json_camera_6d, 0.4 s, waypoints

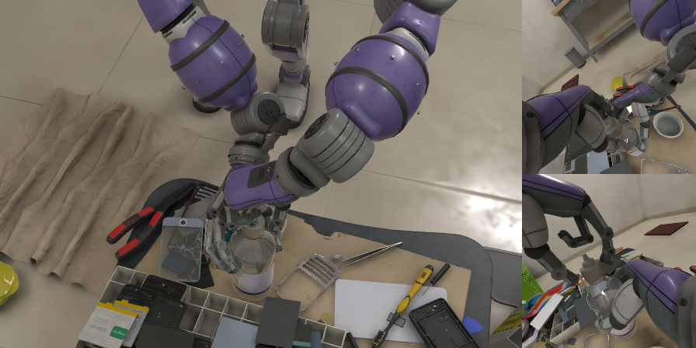R -12 121 1114, 40 92 -2, -86 37 -35, 60, tips 15 9 124, 21 84 125, 4 84 125, -12 82 122. L -10 68 1053, -1 65 76, 99 14 -11, 42, tips 15 -18 124, 24 -75 126, 6 -75 125, -10 -41 66. Camera 1268, 2 -65 -76
{"right": {"position": [-0.012, 0.121, 1.114], "rotation": [0.318, -0.158, -0.935, -0.859, 0.371, -0.355], "gripper": 0.060, "thumb": [0.015, 0.009, 0.124], "index": [0.021, 0.084, 0.125], "middle": [0.004, 0.084, 0.125], "ring": [-0.012, 0.082, 0.122]}, "left": {"position": [-0.010, 0.068, 1.053], "rotation": [0.172, -0.746, 0.643, 0.985, 0.135, -0.107], "gripper": 0.042, "thumb": [0.015, -0.018, 0.124], "index": [0.024, -0.075, 0.126], "middle": [0.006, -0.075, 0.125], "ring": [-0.010, -0.041, 0.066]}}

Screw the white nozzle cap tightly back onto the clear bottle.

{"right": {"position": [-0.012, 0.121, 1.114], "rotation": [0.318, -0.158, -0.935, -0.859, 0.371, -0.354], "gripper": 0.045, "thumb": [0.016, 0.041, 0.118], "index": [0.020, 0.065, 0.123], "middle": [0.004, 0.075, 0.123], "ring": [-0.013, 0.077, 0.121]}, "left": {"position": [-0.012, 0.066, 1.054], "rotation": [-0.543, -0.643, 0.540, 0.840, -0.402, 0.364], "gripper": 0.042, "thumb": [0.015, -0.018, 0.124], "index": [0.024, -0.075, 0.125], "middle": [0.006, -0.076, 0.125], "ring": [-0.010, -0.041, 0.066]}}
